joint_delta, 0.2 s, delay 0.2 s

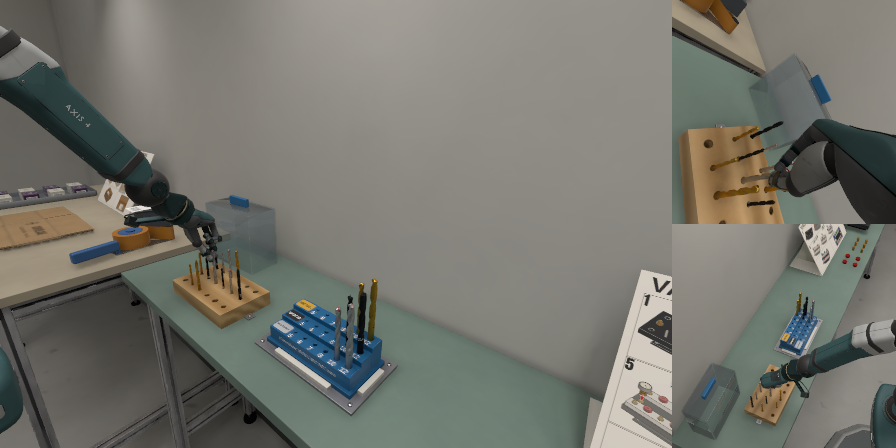R joints 3 11 130 -5 -22, 547 -22 117, 13 -24 -96, 96 26 7, 0, tips 15 37 125, 16 55 126, 7 44 67. Torso joints 618. Base. Camera 15 -613 460, 85 40 -33, 44 -90 2

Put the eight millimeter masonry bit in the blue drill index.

R502440476583500500t501509497i501491497m500501498 B500500500
